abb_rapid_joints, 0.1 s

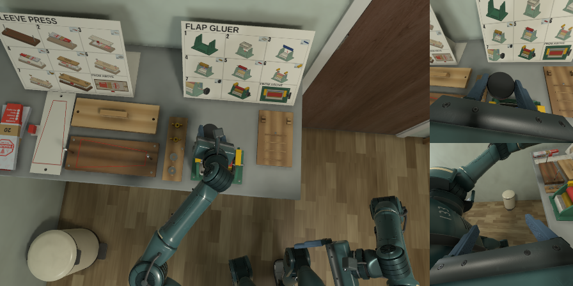R joints 66 17 -27 141 -87 91 22, 236 17 252, 1 84 -55, 100 0 1, 100. L joints 101 40 -87 89 -119 67 28, 657 194 201, 76 -4 -65, -30 -90 -30, 54. Torso joints 375. Base. Camera 402 232 1122, 23 -5 -97, -17 -99 1
T_ROB_R: MoveAbsJ [66.1,16.8,-27.1,141.3,-86.9,90.6,22.1], vmax, fine, tool0;
T_ROB_R: g_MoveTo 99.7;
T_ROB_L: MoveAbsJ [101.0,40.3,-86.7,89.1,-118.6,67.1,27.8], vmax, fine, tool0;
T_ROB_L: g_MoveTo 54.4;
Set_torso [375.3];
Set_base [0.0,0.0,0.0];

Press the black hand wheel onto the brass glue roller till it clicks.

T_ROB_R: MoveAbsJ [68.0,18.7,-22.1,143.6,-80.7,91.8,25.4], vmax, fine, tool0;
T_ROB_L: MoveAbsJ [102.8,35.6,-88.8,91.3,-119.8,72.7,25.9], vmax, fine, tool0;
T_ROB_L: g_MoveTo 44.2;
Set_base [0.1,0.2,0.0];
